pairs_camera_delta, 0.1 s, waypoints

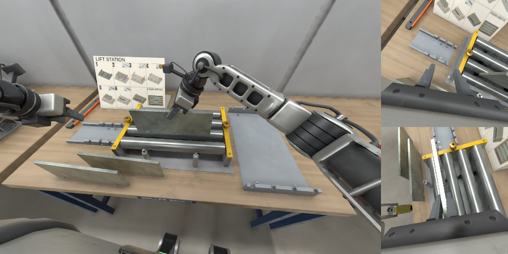R -72 -46 460, -56 55 62, 8 -71 70, 10. L -385 -28 406, -10 20 98, 98 -13 12, 46. Base. Head 11 46. Camera 503, 0 -70 -72

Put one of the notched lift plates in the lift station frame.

R: position x=+0 y=+13 z=+12 rotation rx=+0.0 ry=-0.1 rz=+0.7 grip=-10 | L: position x=+0 y=+0 z=-1 rotation rx=+0.3 ry=+0.1 rz=+0.1 | base forward=+0 left=+0 turn_left=+0.0
